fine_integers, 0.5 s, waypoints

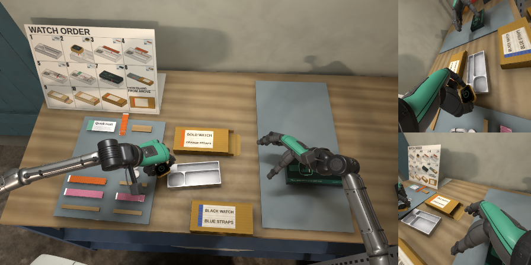R 532 -317 109, -14 62 -77, 98 20 -1, 95, tips 15 -8 124, 21 101 125, 4 102 125, -12 102 122, -28 99 105. L 499 -5 71, 0 0 -100, -55 83 0, 27, tips 15 -17 124, 15 -74 125, 7 -45 62, -10 -43 56, -22 -42 51. Base. Camera 186 -154 907, 47 4 -88, 6 -100 -2
53247,-31745,10862,-16092,-19695,-5665,9488,1515,-821,12425,2052,10120,12536,430,10215,12511,-1216,10197,12166,-2770,9888,10519,49855,-485,7092,-9071,30075,31,2737,1523,-1727,12411,1480,-7388,12531,665,-4540,6229,-1015,-4320,5588,-2200,-4193,5106,0,0,0

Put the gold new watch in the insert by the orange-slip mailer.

53244,-31763,10878,-16186,-19782,-5542,9366,1520,-771,12390,2058,10114,12539,428,10267,12513,-1223,10252,12162,-2825,10100,10401,48124,-4395,6740,-3449,31231,-68,1242,1620,-3326,12142,1688,-5874,12247,665,-4530,6278,-1045,-4262,5599,-2122,-4099,5104,7,23,-9
